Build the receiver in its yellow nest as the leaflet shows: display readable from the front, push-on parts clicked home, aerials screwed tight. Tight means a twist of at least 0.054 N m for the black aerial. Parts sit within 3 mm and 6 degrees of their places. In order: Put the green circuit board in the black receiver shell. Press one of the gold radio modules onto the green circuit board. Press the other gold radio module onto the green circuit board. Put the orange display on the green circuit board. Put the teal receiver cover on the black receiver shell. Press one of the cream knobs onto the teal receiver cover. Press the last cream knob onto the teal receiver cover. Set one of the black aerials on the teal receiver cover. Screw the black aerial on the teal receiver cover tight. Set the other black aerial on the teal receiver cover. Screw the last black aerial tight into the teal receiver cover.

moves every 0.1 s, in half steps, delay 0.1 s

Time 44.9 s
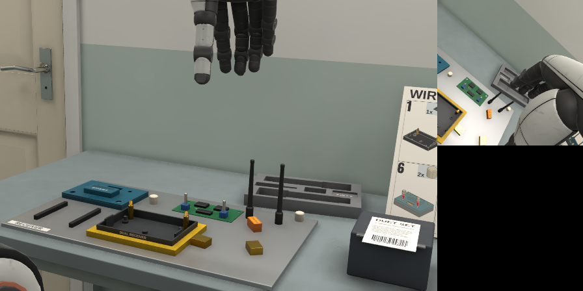C514 R501521458500600501526499597136t521485675i530648677m506649678r482650673l460647646e441473339

hold
Ri499500500m500498500
Ri497500500m500473498r500485502l500497502
Ri494500500m501437479r501441491l502469509
Ri493500499m502423446r502416458l509424494
Rm503445439r503430424l511414454
Rm502477457r501468434l507445436
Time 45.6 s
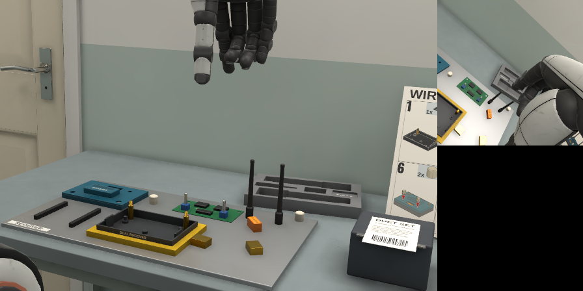C514 R501521458500600501526499597100t521484675i522644678m508567628r484562630l468570638e441473339

Rr501494465l501486451
R500500500m500498491r501500492l499502478
Rm500500493r501500498l500502493
Rl501500497 B502505500
Rl501500498 B508517500
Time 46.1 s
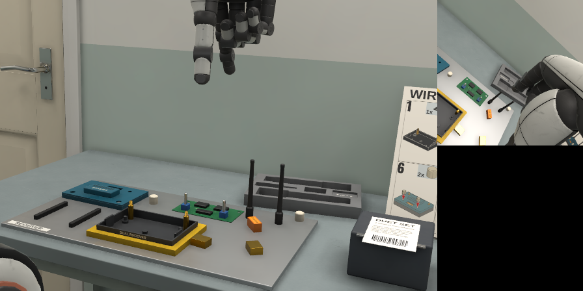C514 R501521458500600501526499597097t521484675i522643678m509562606r486557595l469556587e440473339

Rl501500498 B514530500
B517536499
B515531499
B509518500
hold
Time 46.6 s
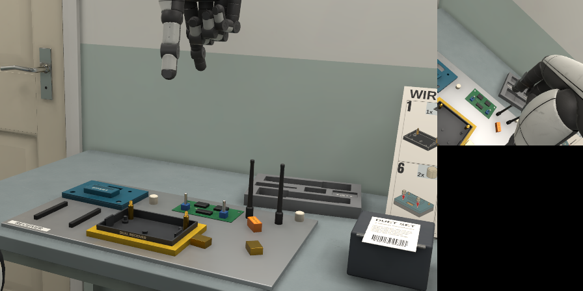C514 R487521470500600501526499597097t521484675i522643678m509562605r486557594l470556585e428473350

hold
hold
hold
hold
hold
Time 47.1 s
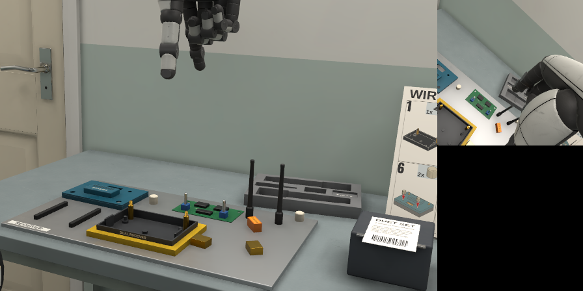C514 R488521469500600501526499597097t521484675i522643678m509562605r486557594l470556585e428473350

R502502501i500501500
R503522514t500506501i500496500
R506544528500504500500t500511501i500490500
R510560537500522500500t500513501i500488500
R512560538500540500500t500513500i500490499
R508556536501548498500t500505500i500495500
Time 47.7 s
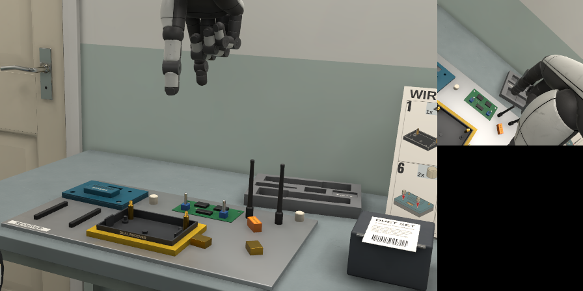C514 R490531475499600500537500593079t522497677i522632678m509562605r486557594l470556585e431473354

R509548531501550498500t499506500i499498500
R508544529502552497500t500503500
R509542531500552496500
R509544531500554496500
R509550534501558498500
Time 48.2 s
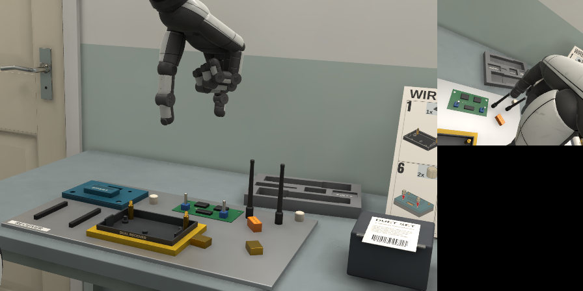C514 R492545484500600500576500565069t521504677i521628678m509562605r486557594l470556585e436473363

R509552534501562498500
R510554537499564497500
R512554538499564497500
R510556537498564499500
R508556536498564499500
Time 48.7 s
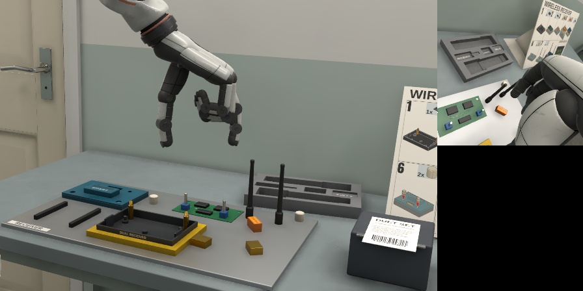C514 R495560494500600501599500512069t522505677i521628678m509562605r486557594l470556585e441477388

R510556537498564499500
R509556534500562500500
R508556529500546500500
R506552520500526500500
R504540512500510500500
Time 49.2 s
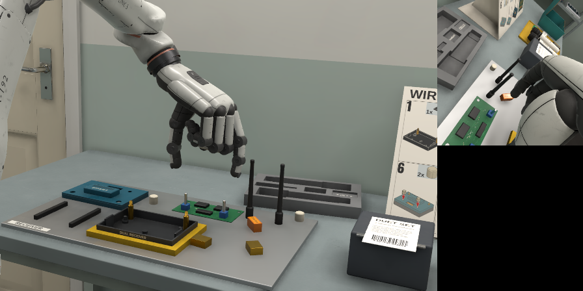C514 R497575504500600500592500461069t522505677i521628678m509562605r486557594l470556585e446490413

R502530504
R502520501
R501510498
R501502498
hold
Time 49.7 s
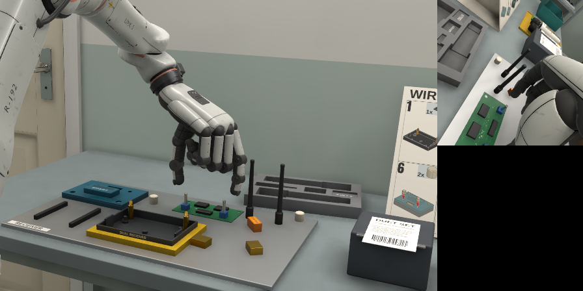C514 R498582505500600500591500458069t522505677i521628678m509562605r486557594l470556585e446492415

hold
hold
hold
R499498497
R500498496
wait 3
R498500499
R497504498
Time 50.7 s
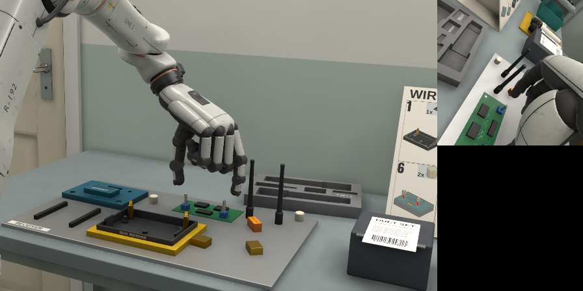C514 R498582505500600500591500458069t522505677i521628678m509562605r486557594l470556585e446492415

R498508496
R498510496
R497510498500498500500
R497508498
R499508497
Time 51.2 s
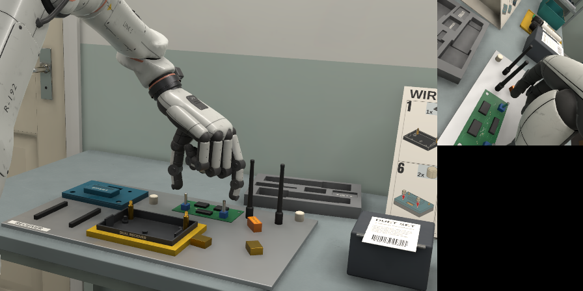C514 R497585504500600500591500459069t522505677i521628678m509562605r486557594l470556585e446492415

R501508498
R501510498
R499510497
R499510497
R501506498
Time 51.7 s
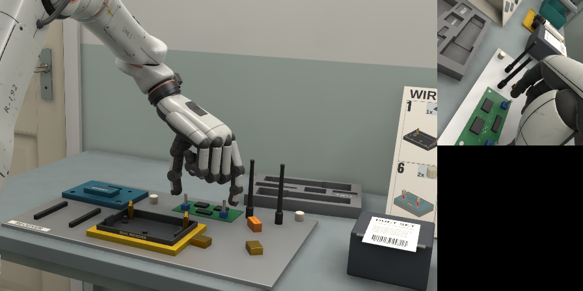C514 R496588504500600500591500459069t522505677i521628678m509562605r486557594l470556585e446493416

R501504498
hold
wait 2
Rt500504500i501497500
Rt500509500i501491500
Rt500512500i500488500
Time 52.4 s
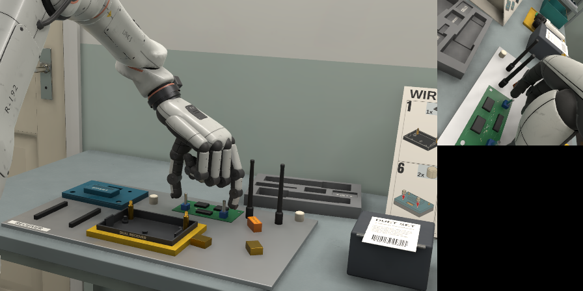C514 R497589504500600500591500459066t522506677i521626678m509562605r486557594l470556585e446493416

Rt500512500i500488498
Rt500501500i500499500r500500499
Rt500504500i500496500m500500498r500501497l500500498
Rt500509500i501491501m500499495r500500496l501500496
Rt500510500i501489500r500500496
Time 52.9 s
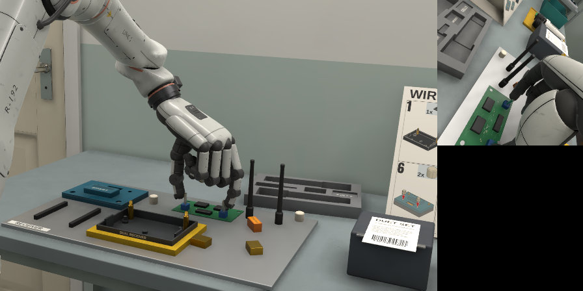C514 R497589504500600500591500459057t522512677i521620678m509562604r486557592l470556584e446493416

Rt500513500i501487500m500500495r500500496l501501496
Rm501500495r500500496l501501496
Rr500501496
Rm500500496r500501496l500501497
Rm500500496r500501496l500501497
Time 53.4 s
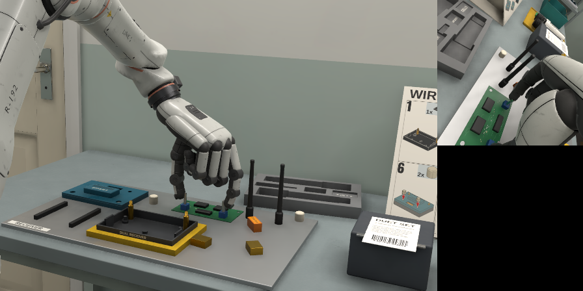C514 R497589504500600500591500459056t521513677i522619678m509561596r486557586l470557578e446493416

hold
R501494498m500501496r499501496l500501497
R499484497
R493460489
R482442477t501512499m500502498r500502499l500501498
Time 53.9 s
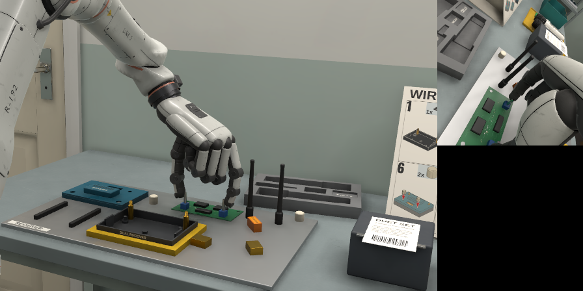C514 R496586504500600500591500459057t521513677i522619678m509562591r486558581l469559573e445491414

R467444458
R454456445
R448468437498498499500r499502499
R445476433
R445482433
